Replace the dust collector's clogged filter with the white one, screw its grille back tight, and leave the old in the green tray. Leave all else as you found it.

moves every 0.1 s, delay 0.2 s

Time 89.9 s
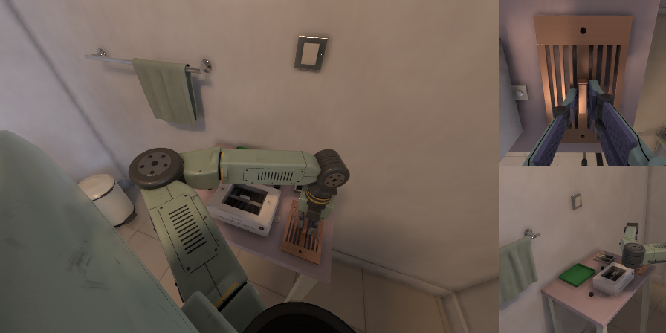C542 R544632327500600500594500465017e454566315

hold
hold
hold
R499485500500499500500
R497470501500496500500
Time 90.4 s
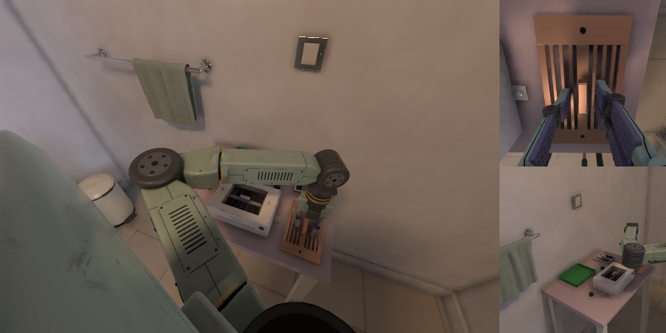C542 R544632327500600500594500465034e454566315

R487461505500485500500
R475458510500474500500
R465464513500466500500e476481471
R460472515499462500500e476485469
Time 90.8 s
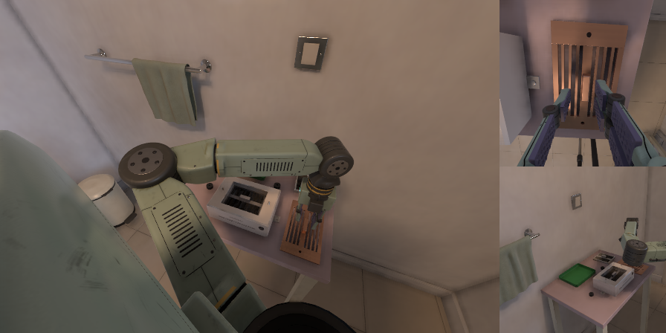C542 R541621328500600500597500475034e452561312

R459480516499460500500e477486468
R459485516500460501500e480487469
R457489516500460501500
R456492517500461500500
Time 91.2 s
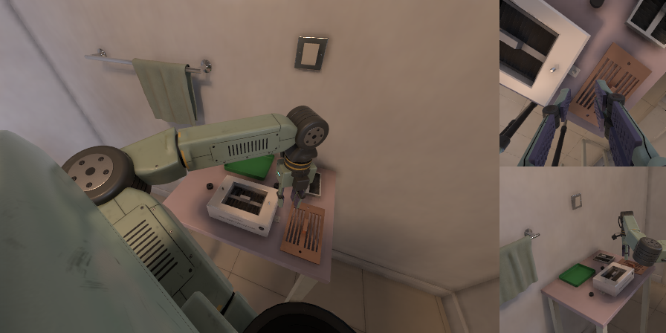C542 R525608334501600500596499529034e442553299

R455499518500463500500
R457506517500466501500
R465516513500472501500
R477523509500481500500
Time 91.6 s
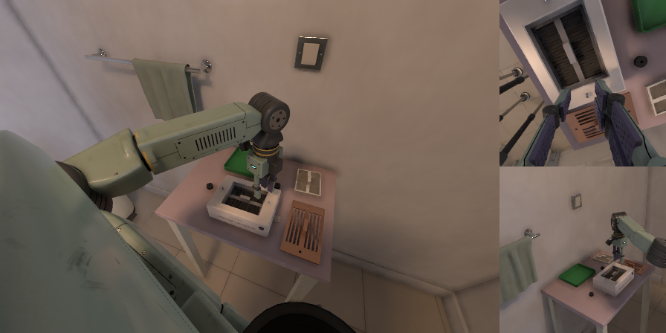C542 R503605343500600500558500582034e434549283

R488526505500489500500
R497524502
R500519500
R501514499
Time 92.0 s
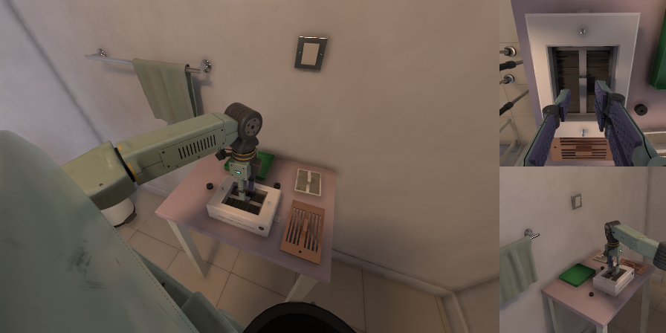C542 R495614346501600500536500593034e432552281

R501507499
R500502500
hold
hold
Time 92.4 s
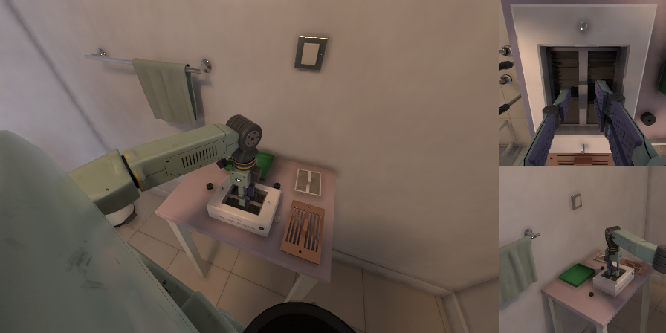C542 R495620346500600500535500594034e431554281

R500500500500500500474
hold
hold
hold
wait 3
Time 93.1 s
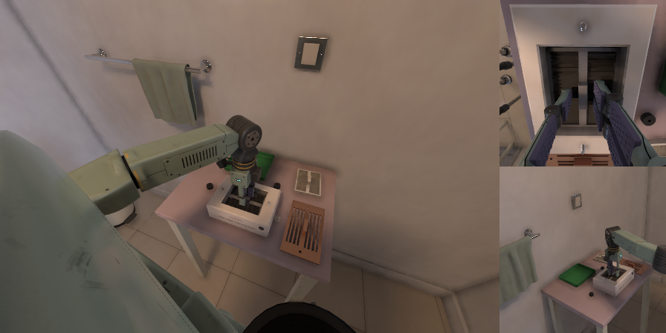C542 R495620346500600500536500593023e431554281

hold
hold
hold
R500494500
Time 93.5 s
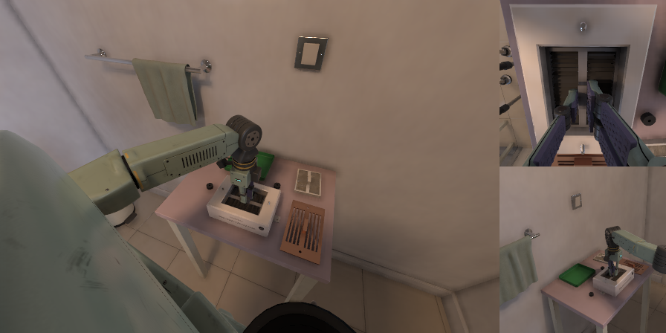C542 R495620346500600500536500593011e431554281

R500483500
R500470501
R500458502e505484498
R501454511e509483505
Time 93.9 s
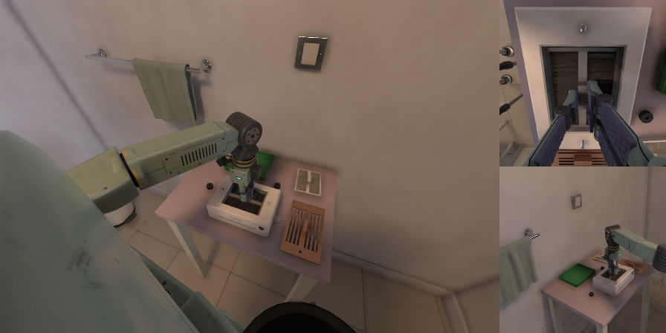C542 R495617346500600500536500593011e432552281

R502456524e515483516
R503467538e520488527
R504484548e522496534
R504500552e524503537
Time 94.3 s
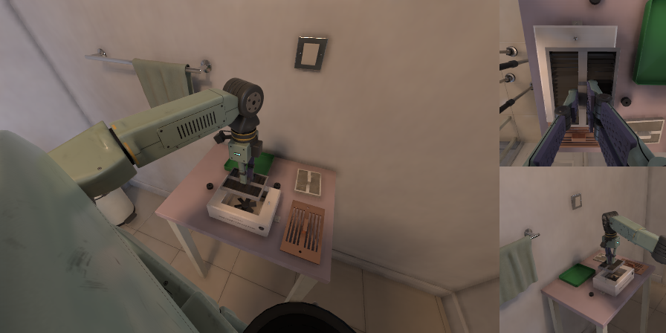C542 R495598351500600500535500593011e436545283

R504510554e524510538
R504517553
R504522552
R503527548
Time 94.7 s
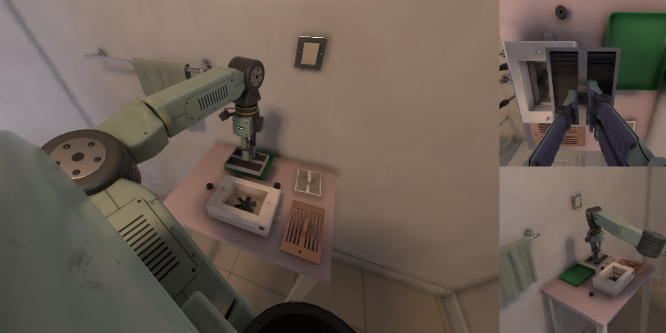C542 R496595373501600499536501593011e446546299

R503531547502501501500
R503533542
R502534535
R501531525
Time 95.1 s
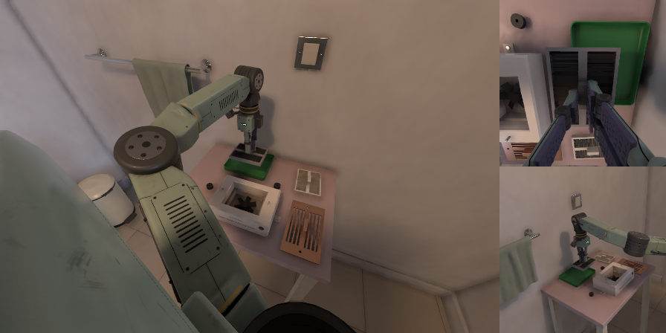C542 R498606394500600499536501593011e457554314

R500525514
R500517506
R500508502
hold
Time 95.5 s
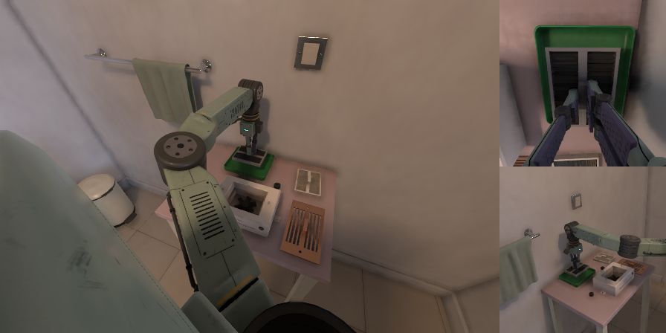C542 R498619405500600499536500593011e465561322

hold
R500508500
R500515500
R500516500
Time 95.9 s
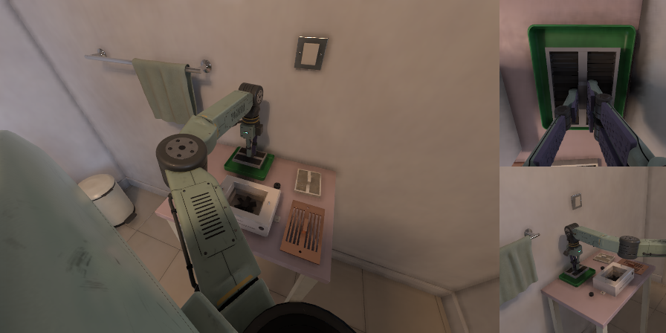C542 R498621406500600500536500593011e465562322

R500513500
R500510500
R500507500
hold
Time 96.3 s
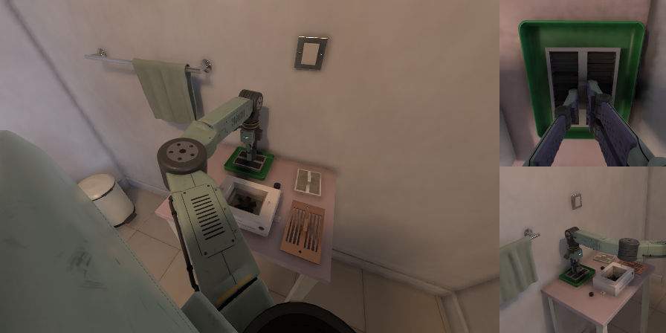C542 R498627406500600500536500593011e464565322

R500501500
hold
hold
R500501500500500500523
hold
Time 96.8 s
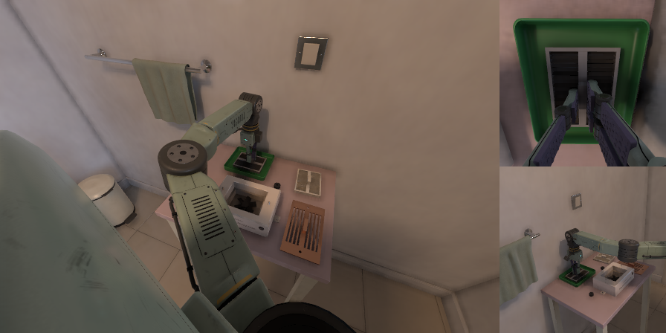C542 R498629406500600500536500593011e464566322

R500500500
hold
hold
hold
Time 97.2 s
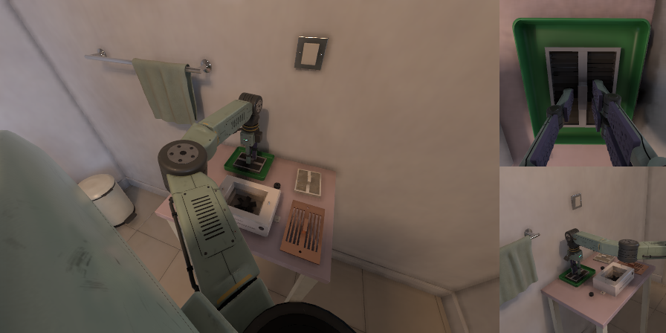C542 R498629406500600500536500593034e464566322

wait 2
R500487500
R502473499
R511462495
R520457490
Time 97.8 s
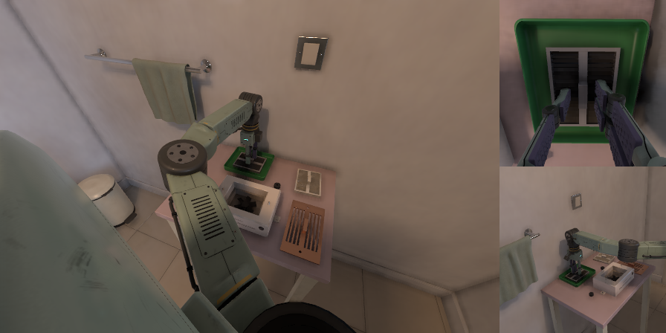C542 R498627406500600500536500593034e464565322

R528456486
R533460484500502500500
R537465481500510500500
R541467479499519500500
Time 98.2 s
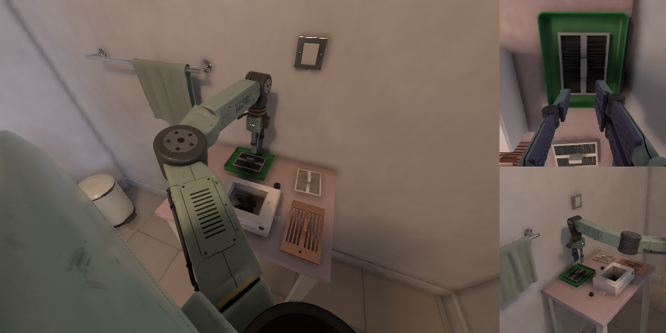C542 R508607401500600500537500593034e467553321

R542472479499526500500
R545476478499532500500
R546484478499535500500
R547491477500537500500
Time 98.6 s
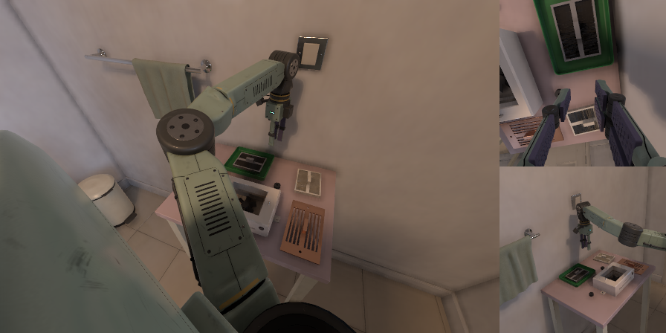C542 R524594393500600500559500581034e471548321

R546503477500537500500
R544516478499537500500
R535531483499535499500
R526542487500533499500
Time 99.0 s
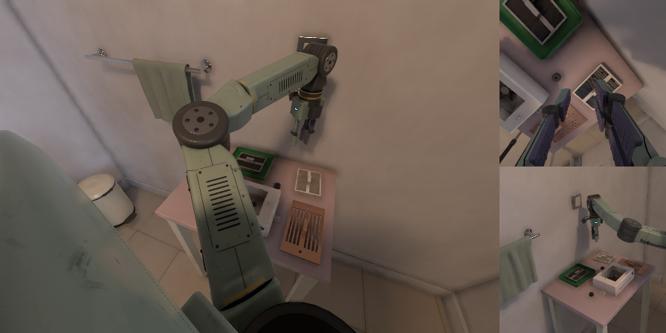C542 R547591382499600501595501531034e480548325

R517545492500528500500
R510543496500522500500e499528507
R504535498500515499500e497523505
R501526499500510499500
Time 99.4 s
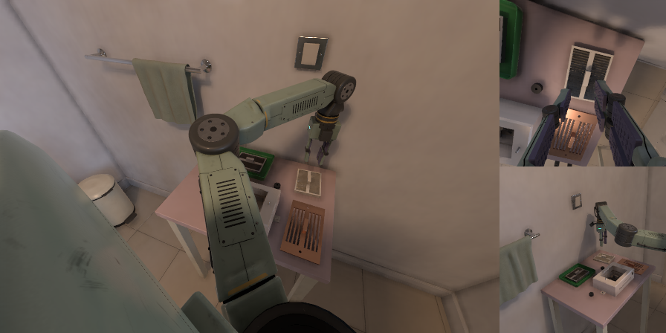C542 R557607378499600500599501489034e482556328

R500513500500505500500
hold
R500500500
hold
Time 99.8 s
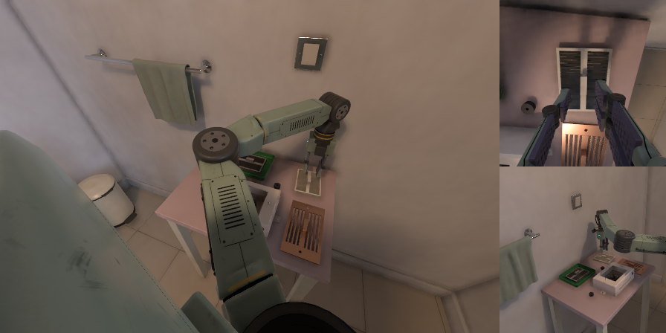C542 R558618377500600500596500472034e481563330

R500501500
R501509500
R501518499
R501521499
R500519500
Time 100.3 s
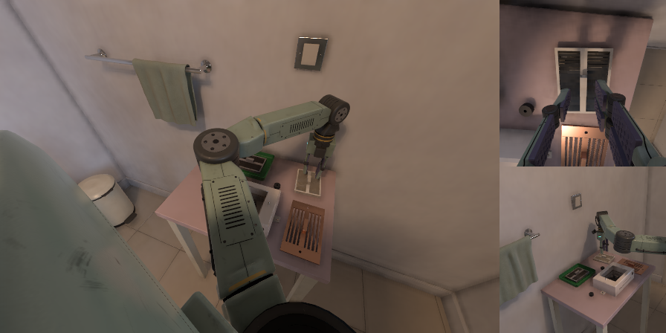C542 R558622377500600500596500472034e481565330

R500515500
R500510500
R500506500
hold
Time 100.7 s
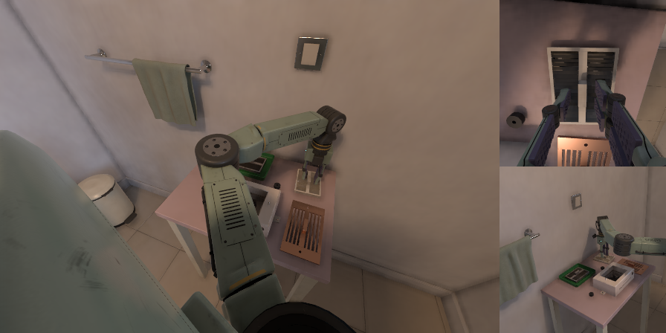C542 R558629377500600500596500472034e481568330

R500500500500501500500
hold
hold
R500500500500500500474
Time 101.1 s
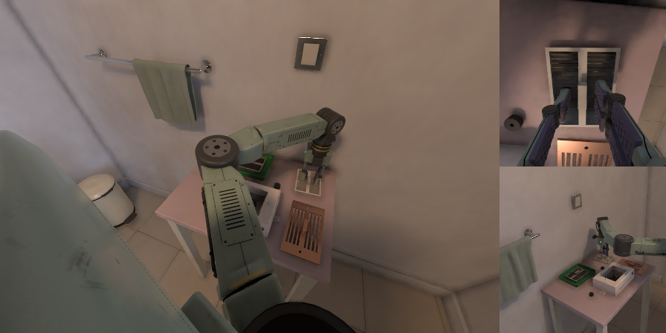C542 R558630377500600500596500471034e481568330

hold
hold
hold
hold
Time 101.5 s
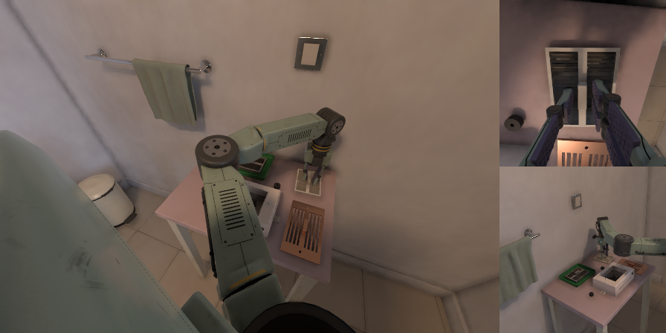C542 R558630377500600500596500471018e481568330

hold
hold
R500500500500500500496
R500498500
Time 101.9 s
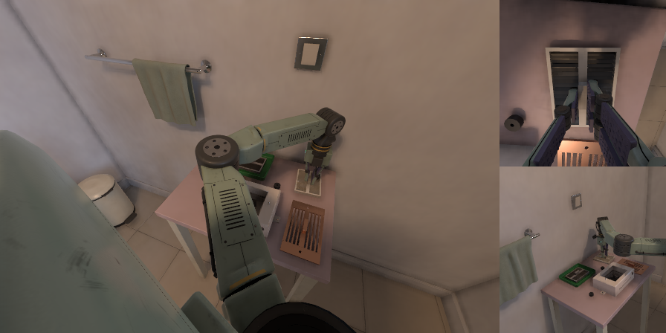C542 R558630377500600500596500471011e481568330

R499489500500498500500
R496477498500495500500
R486468493500488500500
R475463488500481499500
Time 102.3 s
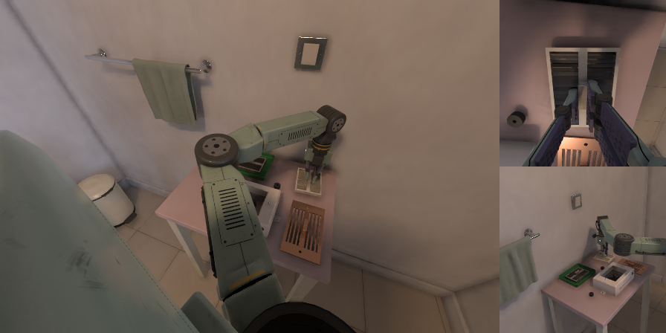C542 R558627377500600500596500473011e481567330

R464466484500475499500
R459473481499471500500
R457480479499469500500
R457484479499468500500
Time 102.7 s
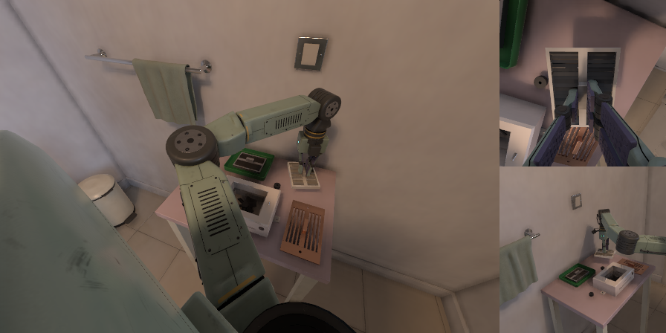C542 R544611370501600501600499510011e467557322

R457487480499469500500
R457490480499469501500e468491469
R456493479499468500500
R455495478499469500500
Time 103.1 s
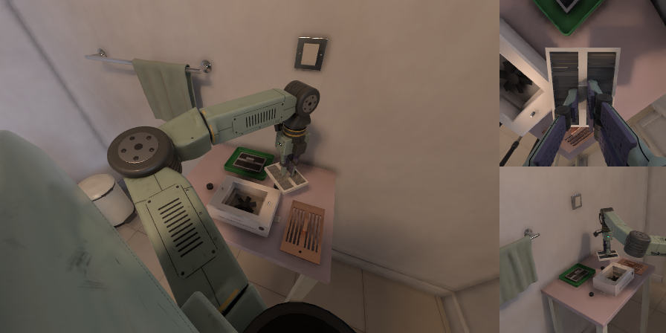C542 R527605362500600501587499549011e455552312

R456497479499471500500
R459500481499475500500
R464503483499480500500
R469506485499484501500
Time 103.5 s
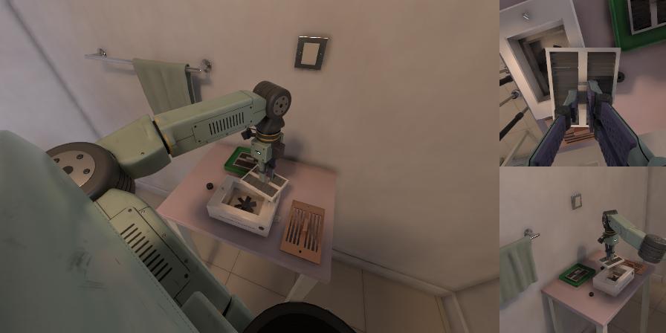C542 R506603352500600501554499584011e439548291

R476510488499488501500
R483513492500492500500
R491513496500495500500
R497510499
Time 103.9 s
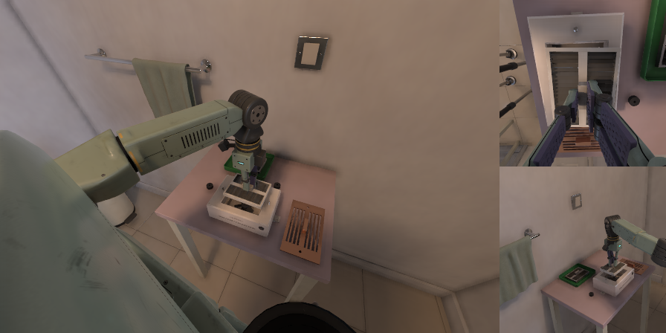C542 R496607346500600500537500593011e433549281

R499506500
R500502500
hold
hold
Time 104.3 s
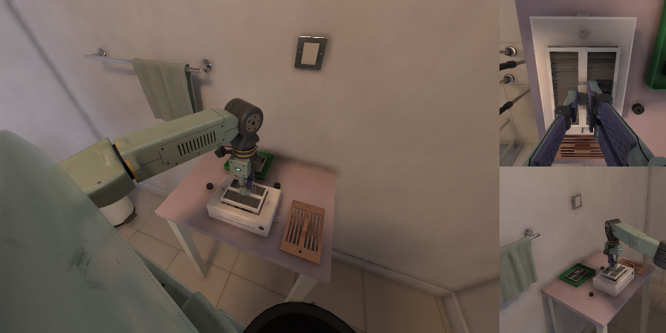C542 R495610346500600500535500594011e432550280

hold
R500501500
R500503500
R500505500
R500505500
R500505500
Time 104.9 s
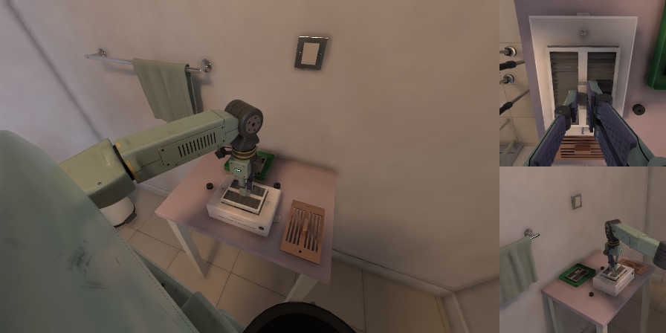C542 R495611346500600500535500594011e432551281

R500505500
R500506500
R500506500
R500505500
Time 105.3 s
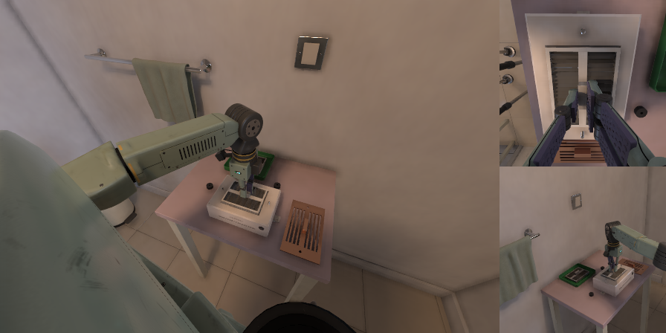C542 R495613346500600500535500594011e432551281

R500505500
R500505500
R500506500
R500506500
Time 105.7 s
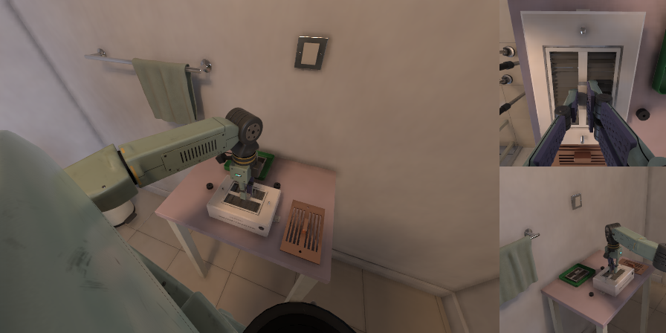C542 R495616346500600500535500594011e432552281

R500505500
R500505500
R500506500
R500506500
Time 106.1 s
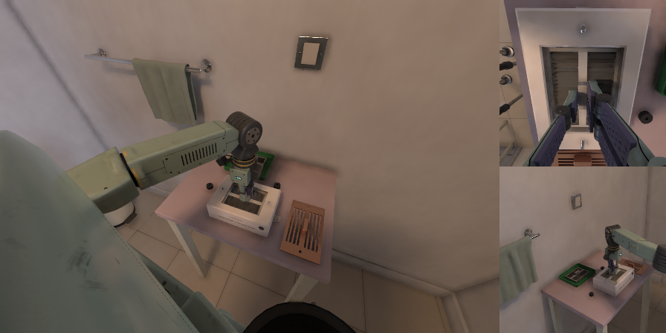C542 R495618346500600500535500594011e431553281

R500505500
hold
hold
R500500500
hold
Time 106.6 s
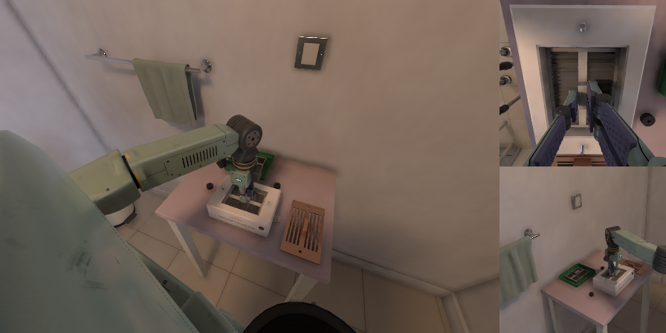C542 R495620346500600500535500594011e431554282

hold
hold
R500500500500500500523
hold
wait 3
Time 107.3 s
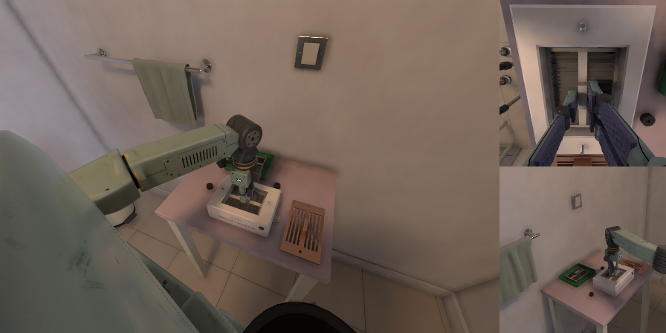C542 R495620346500600500535500594019e431554281

hold
hold
hold
R500489500500501500500
R502477499500503500500
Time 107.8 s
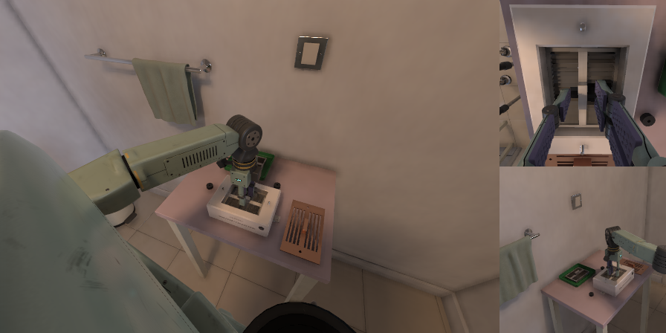C542 R495620346500600500535500594034e431554281

R512468495500512500500
R525466490500522500500
R536474486500530500500
R542484483499535500500
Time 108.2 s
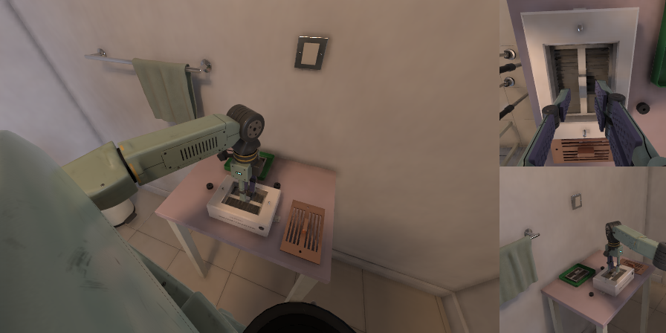C542 R498609344500600500547500588034e433549282

R543492483499536500500
R543498484500537500500
R541503485500536500500e517511531
R540507484499536500500e519513532
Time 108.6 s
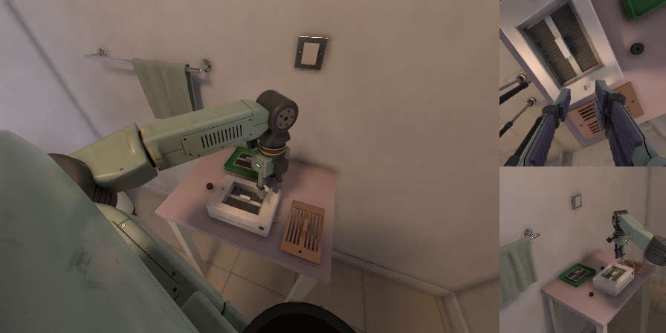C542 R514603338500600500581500559034e438548290

R540514484499536500500
R540520485500535499500
R533525488500531499500
R524528490500525499500
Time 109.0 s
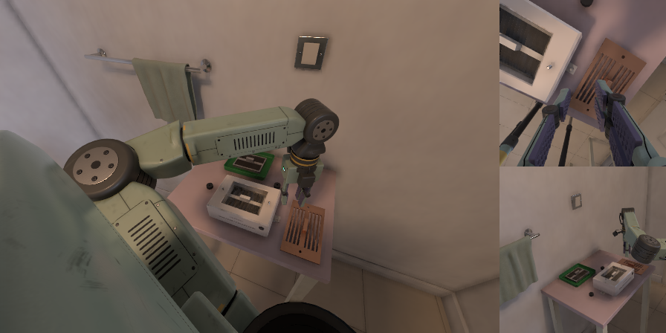C542 R532606332499600500600501507034e447553304

R515526494500517499500
R507522497500510500500
R502512500500505500500
R500503500
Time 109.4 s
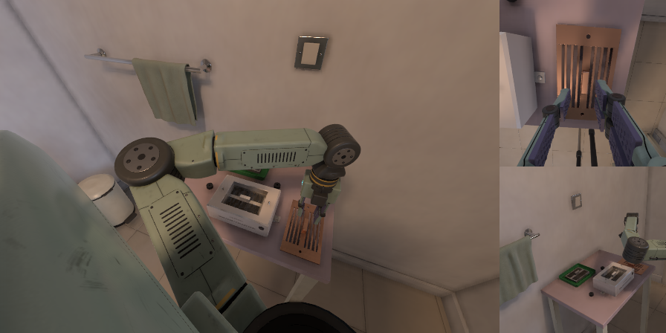C542 R543617327500600500595500469034e454559313

hold
hold
R500509500
R501519500
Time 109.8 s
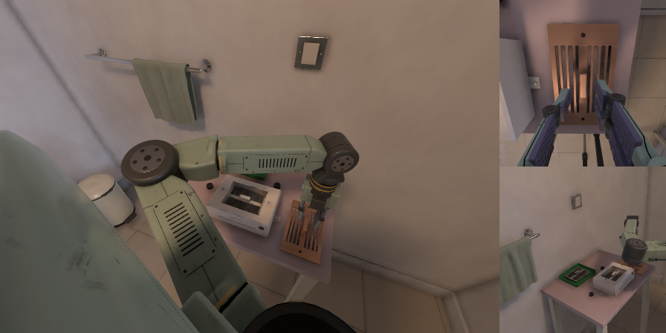C542 R544620327500600500594500465034e454561314

R501522500
R500518500
R500514500
R500511500
